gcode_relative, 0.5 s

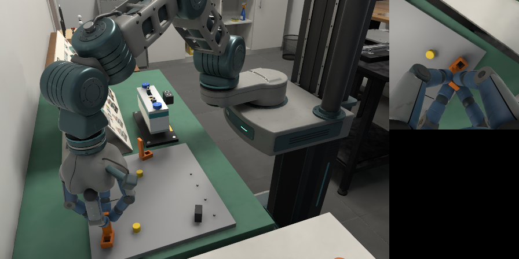R 595 302 924, 1 0 -100, 97 -25 1, 12, tips 0 -15 157, 11 0 157, 0 16 157, -11 0 157. Base. Camera 576 738 1359, -30 -79 -53, -93 36 -1

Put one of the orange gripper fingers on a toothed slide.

G91 G1 X0.1 Y0.0 Z14.8 A0.0 B0.0 C0.0 S0.0
M100 (middle) 0.0 1.0 0.6
